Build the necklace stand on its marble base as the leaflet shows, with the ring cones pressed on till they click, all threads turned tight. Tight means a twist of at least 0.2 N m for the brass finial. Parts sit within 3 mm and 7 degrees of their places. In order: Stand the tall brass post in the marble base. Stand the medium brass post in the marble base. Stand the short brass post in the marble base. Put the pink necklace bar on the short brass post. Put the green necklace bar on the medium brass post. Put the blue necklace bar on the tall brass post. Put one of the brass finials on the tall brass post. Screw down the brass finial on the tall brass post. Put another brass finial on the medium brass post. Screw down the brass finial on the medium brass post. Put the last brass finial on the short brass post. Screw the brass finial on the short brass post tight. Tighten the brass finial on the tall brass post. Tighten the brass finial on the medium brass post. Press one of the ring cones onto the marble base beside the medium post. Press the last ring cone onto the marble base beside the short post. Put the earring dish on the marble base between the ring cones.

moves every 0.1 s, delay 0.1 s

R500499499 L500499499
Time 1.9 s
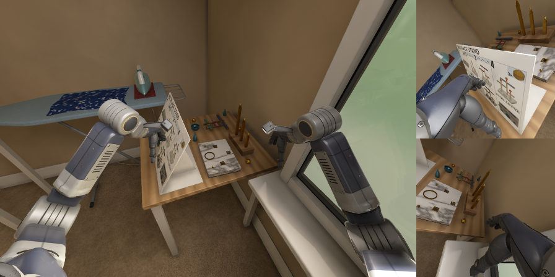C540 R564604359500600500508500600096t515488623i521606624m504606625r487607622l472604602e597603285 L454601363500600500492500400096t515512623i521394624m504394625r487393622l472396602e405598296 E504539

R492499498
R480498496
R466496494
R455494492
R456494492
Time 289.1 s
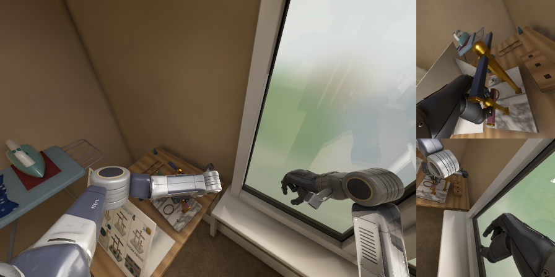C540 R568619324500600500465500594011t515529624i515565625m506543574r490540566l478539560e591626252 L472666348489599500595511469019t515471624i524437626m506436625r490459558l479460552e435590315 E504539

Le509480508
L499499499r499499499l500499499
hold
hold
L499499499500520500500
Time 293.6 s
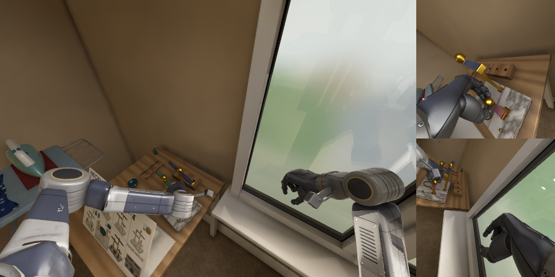C540 R568619324500600500465500594011t515529624i515565625m506543574r490540566l478539560e591626252 L472665348494599509523511403018t516470624i524437625m506437625r490459558l478459553e410583308 E504539

L499499500500548499500t500485495l500499499
L498499500500545499500t500489496i499506498m500505498e484465492
L499498500500528499500t500496499i500502499m500502499r500500501
L500498501500510499500t500501500i500499500m500499500l500501501
Lt500502500i500498500m500498500
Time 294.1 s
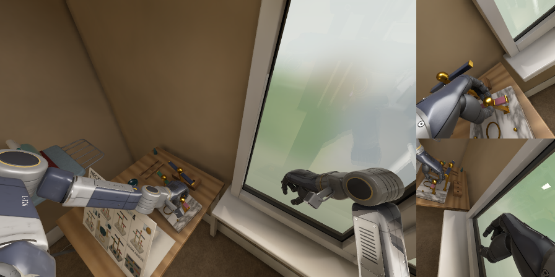C540 R568619324500600500465500594011t515529624i515565625m506543574r490540566l478539560e592626252 L471665348502599511447510416019t516470624i524436625m506437625r490459556l478458551e399566303 E504539

L501499500501497500500t500503500i500497500m500497500
L501499500501479500500i500497500m500497500
L502499500500460499500t500502500r500501501e514528508
L502500499500452500500r500500503l501501502
L501500499500451501500t499501500m500499500r500500504l501502503e530540513
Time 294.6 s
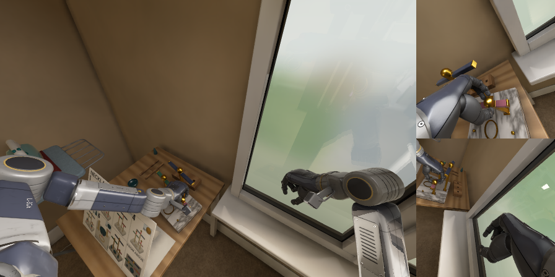C540 R568619324500600500465500594011t515529624i515565625m506543574r490540566l478539560e592626252 L472665349500599511472511404026t516474624i524432625m506433625r490459558l478459552e401572304 E504539

L500500499500450501500e536539513
L501500500500450500500r500500503l501501503
L501500499500451500500i500499500r499500503l500500502e543533508
L500500499499451501500r500500502l500500502
L500499500500451501500r500500502l500500502e544522506
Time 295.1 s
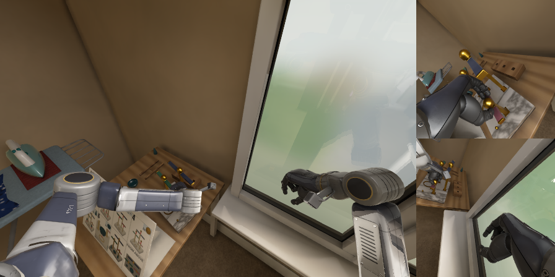C540 R568619324500600500465500594011t515529624i515565625m506543574r490540566l478539560e591626252 L472665348492599507559510420028t515475624i524432625m506432625r490459563l479461556e419592309 E504539

L500500499500454501500t500497500i500503500m500503500r500501503l500500503
L500500499500472501500t500496500i500504500m500504500
L499500499500491500500t500496500i500504500r500500501
Lt500497500i500504500m500504500
Lt500501500i500504500m500499500
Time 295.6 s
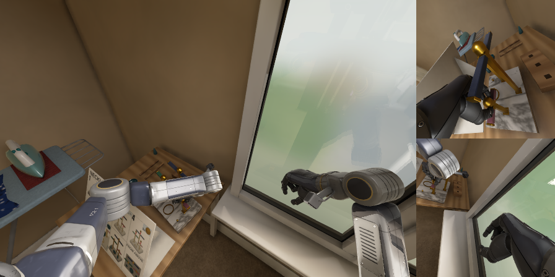C540 R568619324500600500465500594011t515529624i515565625m506543574r490540566l478539560e591626252 L472665348489599500595511470022t515472624i524435625m506435625r490460566l478461560e434600310 E504539

Li500505500
Lt500495499i499501500m500502500
Lt501488498i499502499m500505499r500500497l501499498
Lt501490498i499501499
Li499503499r500500497l501499497
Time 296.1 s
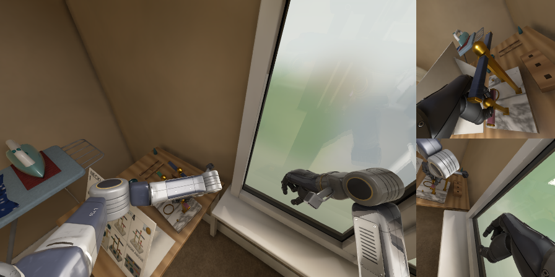C540 R568619324500600500465500594011t515529624i515565625m506543574r490540566l478539560e591626252 L472665348489599500595511469020t515471624i524437626m506436625r490460565l479461559e434600310 E504539

Lt501492497i499505498m500505498r500500497
L500499499500511500500t501490497i499506498m500506498r500500497l500500498
L500499499500530500500t501488497m500507498r500500497l500500498e478489500
L500499499500544500500r500500497l500500498
L500499498500548500500l500499498e461477497
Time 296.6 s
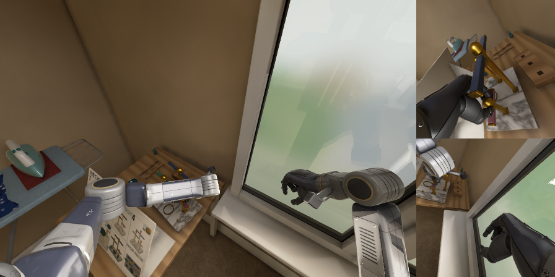C540 R568619324500600500465500594011t515529624i515565625m506543574r490540566l478539560e591626252 L472665348489599502586511450018t516470624i524437625m506437625r490460561l479460555e430598310 E504539

L500499498500548499500t500486496i499507498m500507497r500499497l500499498e461471496
L499499498500548499500t500484495i499508498l500499498
L499499498500548500500l500499498e461465490
L500499497501548499500r499499499e466462489
L500499497500549499500m499508497
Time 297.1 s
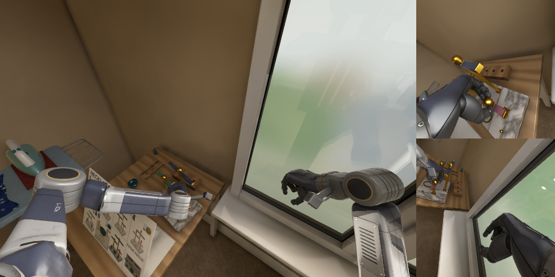C540 R568619324500600500465500594011t515529624i515565625m506543574r490540566l478539560e591626252 L472666348494599510514511401018t516470624i524437625m506437625r490459557l478459552e409582307 E504539

L499499497500549499500e478460490
L499498498500537499500t500492498i499504499m500504499
L499498499500518499500t500501500i500500501m501500500
L501499501500505499500t500502500i500498500m501498500r501500500
Lt500502500i500497500m500497500
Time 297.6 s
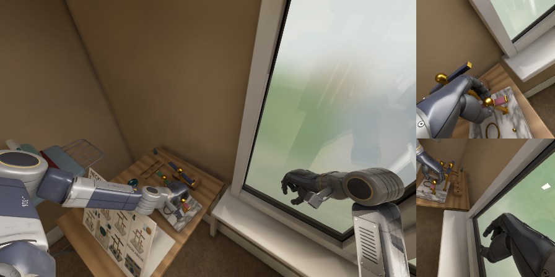C540 R568619324500600500465500594011t515529624i515565625m506543574r490540566l478539560e592626252 L472665347502599511446511417019t516471624i524437626m506436625r490458556l478458551e399566303 E504539

L500499500500489500500t500503500i500496500m500496500
L499499501500469500500i500497500
L500499500500455500500r499501502l500501501e516534508
L500500499500451500500t499501500i500499500r500503503l500500503
L501500500500451500500r500501506l500502505e533541512
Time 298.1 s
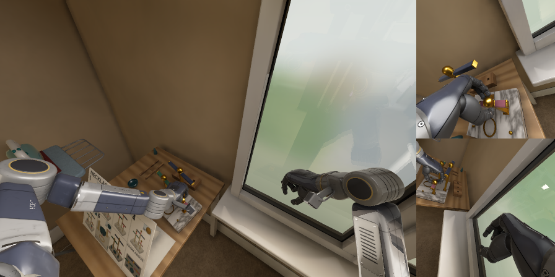C540 R568619324500600500465500594011t515529624i515565625m506543574r490540566l478539560e592626252 L472665348499599511481511402027t516474624i524432626m506432625r490459557l478459552e402574304 E504539

L501500500500450501500i500499500r500500504l500501503
L501500499500450501500r500500503l501502503e544535511
L500500499500451501500r500500502l501501503
L500500500500451501500r500500502e544525506
L500500499499451500500r500500502l500500502
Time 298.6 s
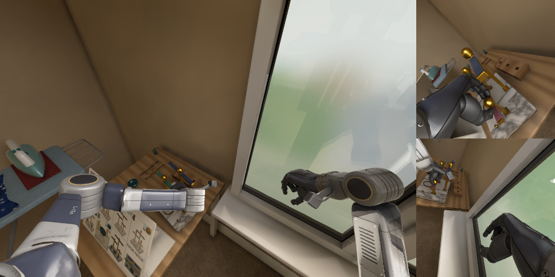C540 R568619324500600500465500594011t515529624i515565625m506543574r490540566l478539560e591626252 L472665348491599506566511426028t515475624i524431626m506432625r490460563l479461557e421594309 E504539

L500500498500462500500t500495500i500506500m500505500r500500502
L499500498500482501500
Li500506500m500505500
L499499500t500501500i500501500m500505500
Lm500505500
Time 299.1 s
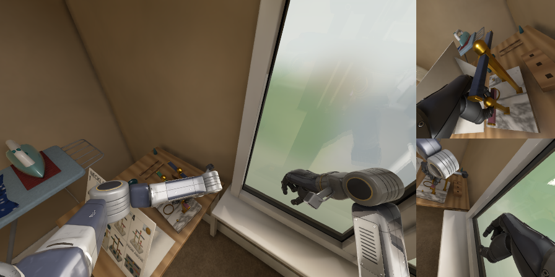C540 R568619324500600500465500594011t515529624i515565625m506543574r490540566l478539560e591626252 L471665348488599500595511470021t515472624i524436626m506436625r490460566l479461559e434601309 E504539

Lt500498499i499503499m500501499
Lt501490498i499506499m500502499r500500499l500500499
Lt501485497i499508498m500504498r500500497l501500497
L499499499500503499500t501486497
L499499499500520499500i499508498m499506498r500500497l501499497e484491501
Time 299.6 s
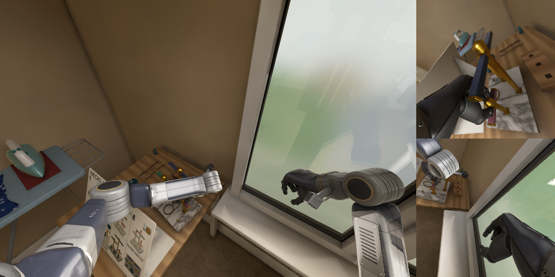C540 R568619324500600500465500594011t515529624i515565625m506543574r490540566l478539560e591626252 L472666348488599500594511469018t515471624i524437626m507438625r491460564l479461558e434601310 E504539

L499499500500539500500r500500497
L498499499500547500500l500500498e461479497
L498499498501548500500t501487496i498509497r500500497l500500498
L499499499501548500500t501485496l500500498e458469494
L499499499500549500500t501484495i498510496m500506497r499499497l500499498
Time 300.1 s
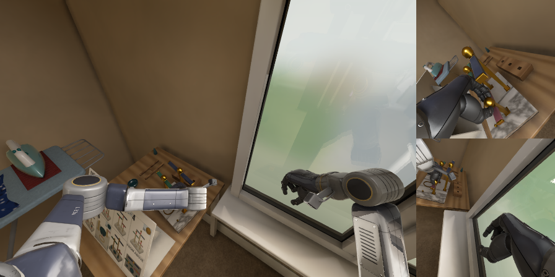C540 R568619324500600500465500594011t515529624i515565625m506543574r490540566l478539560e591626252 L471666348491599507556511418018t515471624i524437626m506439625r491460560l479460554e418593308 E504539

L499499499500549500500t501482495i499511497l500499498e462461489
L499499499500548499500
L500498500500548499500m500506497r500499499l500499499e477459491
L500498500500545499500t501487496i498508497m500505498
L500499500500528499500t500496499i499503499m500502499
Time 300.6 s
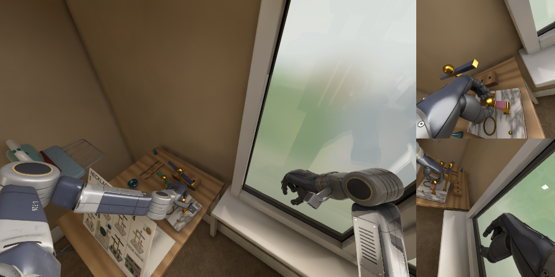C540 R568619324500600500465500594011t515529624i515565625m506543574r490540566l478539560e591626252 L472666348499599511468511406017t515470624i525438626m506439625r490459557l478459552e401572303 E504539

L500498501500510499500t500501500i500499500m500499500r500501501l500501501
Lt500502500i500498500m500498500
L501499500500497500500t500503500i500497500m500497500
L501499500500479500500t500504500i500496500m500496500e506513504
L502499499500460500500i500495500m500494500r500500502l500500502
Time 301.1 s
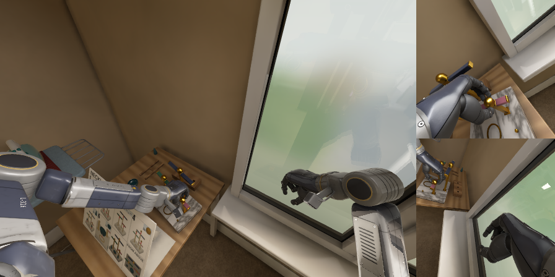C540 R568619324500600500465500594011t515529624i515565625m506543574r490540566l478539560e591626252 L472666348502599511447510416023t515474625i524435626m506437625r490460558l478459552e399567302 E504539

L502500498500452500500t500501500r500499505e521541509
L501500499500451500500t500499500i499499499l501501505e530541512
L501500500500450500500r500501503
L501500499500450501500r500501503l500500503e542538511
L500500498500450501500r500500502l500500502
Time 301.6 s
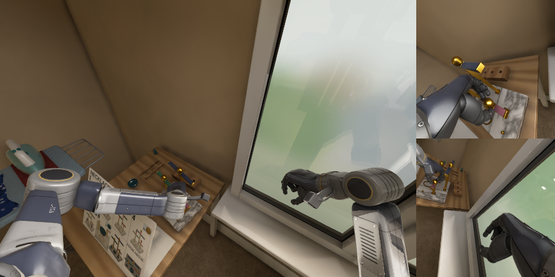C540 R568619324500600500465500594011t515529624i515565625m506543574r490540566l478539560e591626252 L472665349495599509526510404029t515475625i524431625m506431625r490460563l479461557e410586306 E504539

L500500499500451501500r500500502e545528507
L500500499500451501500r500500502
L500500499500454501500t500495500i500503500m500504500e540515504
L500500498499472500500i500504500m500505500
L500499499500491500500t500495500i500504500m500505500
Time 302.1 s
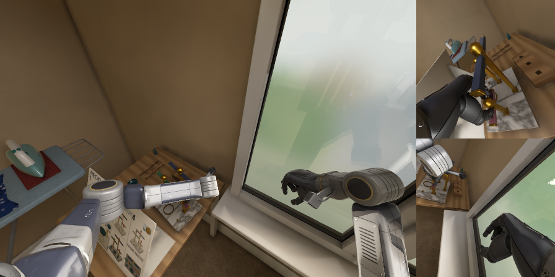C540 R568619324500600500465500594011t515529624i515565625m506543574r490540566l478539560e591626252 L472666348489599501592511462027t515474625i523432625m506432625r490460566l478461559e432600309 E504539

Lt500498500i500504500m500505500
Li501500500m500501500
Lt500492497i500502499m500503498r500499499
L500500500500500500500t501485495i499505498m500505497r500500497l501500498
Lt501482495i499508498m500508497
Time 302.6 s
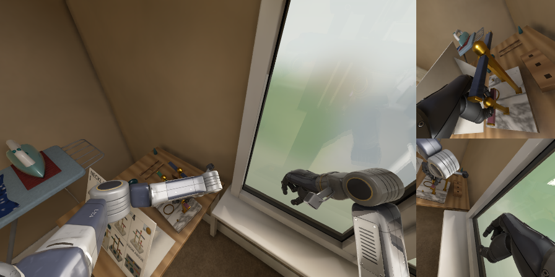C540 R568619324500600500465500594011t515529624i515565625m506543574r490540566l478539560e591626252 L472666348489599500594511469021t515471625i524435625m506436626r490460566l478461559e434601310 E504539

Lt501484495i499508498m500508497r500500497l501500497
Lr500500497
L499499499500503500500m500509497r500500497l500500498
L498499498500520500500r500500497l500500498
L498499498501539500500e467488497
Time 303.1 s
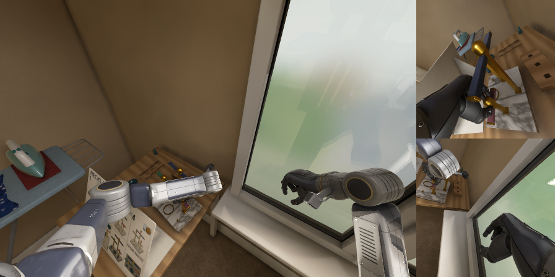C540 R568619324500600500465500594011t515529624i515565625m506543574r490540566l478539560e591626252 L472666348489599500594511468019t515469624i524435625m506436625r490460561l479460555e434601310 E504539

L498499498501547500500r500499497l500499498
L498499498500548500500e458474496
L498499499500549500500
L498499499500549500500m500507497r499499499l500499498e458464491
L498499499500548499500
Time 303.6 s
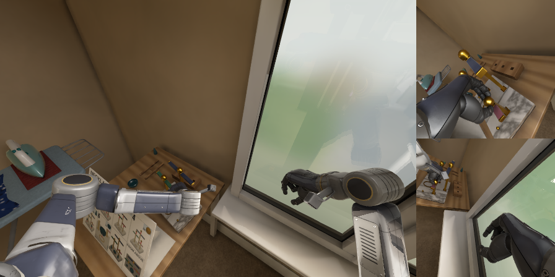C540 R568619324500600500465500594011t515529624i515565625m506543574r490540566l478539560e591626252 L472666348492599509539511409018t516469624i524435625m506437625r491459558l479459553e414590307 E504539

L498499499500548499500e469459489
L498499500500548500500r500499499
L498499500500545500500t500488497i499506499m499506498
L499499501500528499500t500496499i500502499m500502499
L500499501500510499500t500501500i500499500m500499500r500501501
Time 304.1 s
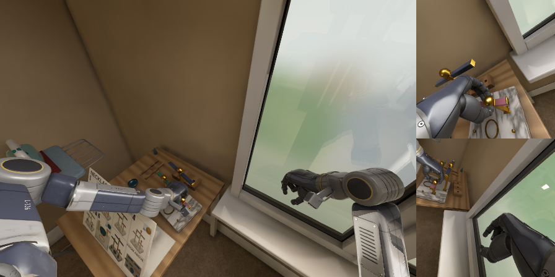C540 R568619324500600500465500594011t515529624i515565625m506543574r490540566l478539560e592626252 L471666348501599511453510412018t516469624i524435625m506437625r490458556l478459551e398569302 E504539

L501499501500502499500t500502500i500498500m501497500
L501499501500497499500t500503500i500497500m500496500e502500502
L502499501501479500500e507513505
L503499500500461500500i500499500
L503499499500452500500t500501500e522540510
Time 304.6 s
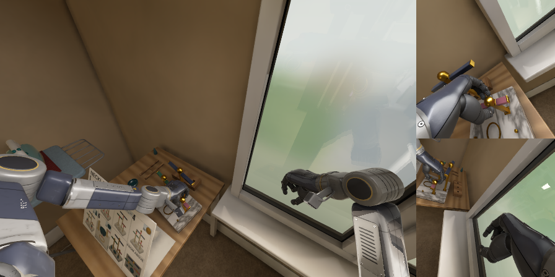C540 R568619324500600500465500594011t515529624i515565625m506543574r490540566l478539560e592626252 L471666349501599511456511411026t516473624i524432625m506433625r490459557l478459551e399570302 E504539

L502500499500450500500m500499500r500500502l500501501
L501500499500450501500t499501500l501503503e537541512
L500500499500450501500t499501500r500499504l500502505
L500500499500451501500t499501500r500500504e545532510
L500500499499451500500l500500502
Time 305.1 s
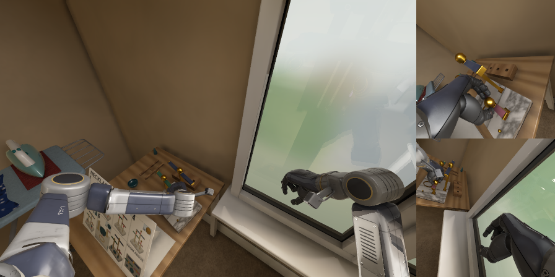C540 R568619324500600500465500594011t515529624i515565625m506543574r490540566l478539560e591626252 L472665349493599508543511410028t516474624i524431625m506431625r490459560l479461554e414591307 E504539

L501499500500451500500r500500502l501500502e545521506
L500500499500454501500t500496500i499504500m500504500r500501504l501500504
L500500498500472501500i499505500m500505500
L499500498500490500500t500496500i500505500m500505500
L499499499500499500500t500501500i500501500m500505500
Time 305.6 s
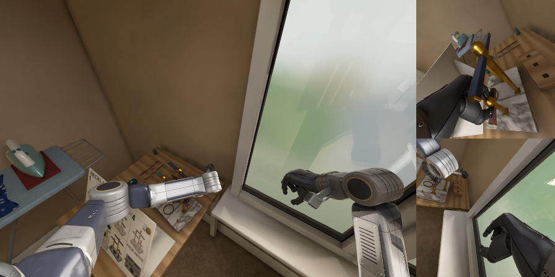C540 R568619324500600500465500594011t515529624i515565625m506543574r490540566l478539560e591626252 L472666348489599500594511468023t515472624i524434625m506435625r490460566l479461559e434601309 E504539

Lm500505500
Lm500505500
Lt500498500i500501500m500501500
Lt500492499i500504499m500501499r500500499l500500499
Lt501490498m500502498r500500497l500500497
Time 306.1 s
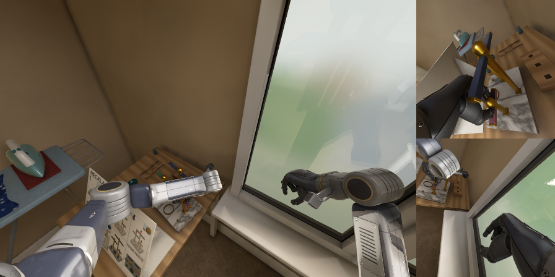C540 R568619324500600500465500594011t515529624i515565625m506543574r490540566l478539560e591626252 L472665349489599500595511469021t515474625i524436626m506440626r490460566l479461560e434601309 E504539

L498500499500511500500i499504499m500504498l501500497
L498500499500530500500t501490497i499505498r500500497e474490499
L497499499500544500500t500489497i499506498m499505498r500500497l501499497
L497499499500548500500i499507498r500500497e457476496
L498499499500548499500t500488497m500505498r500500497l500500498
